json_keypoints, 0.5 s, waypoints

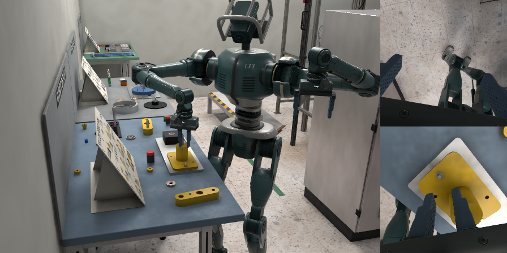R 409 -99 974, 2 1 -100, 26 -97 0, 24. L 311 390 1168, 0 0 -100, 34 -94 0, 110. Base. Camera 1668 674 1608, -81 -48 -35, -51 86 0
{"right": {"points": [406.6, -99.5, 1093.8, 403.1, -77.5, 973.9, 414.5, -119.7, 973.8]}, "left": {"points": [311.0, 390.9, 1288.3, 333.0, 329.3, 1168.6, 289.0, 451.6, 1168.1]}, "base": [0.0, 0.0, 0.000]}

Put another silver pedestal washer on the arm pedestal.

{"right": {"points": [373.4, -185.1, 1145.2, 368.2, -163.8, 1025.3, 380.3, -205.8, 1025.2]}, "left": {"points": [311.0, 390.7, 1288.5, 333.0, 329.0, 1168.8, 289.0, 451.4, 1168.3]}, "base": [-0.1, 0.0, 0.000]}
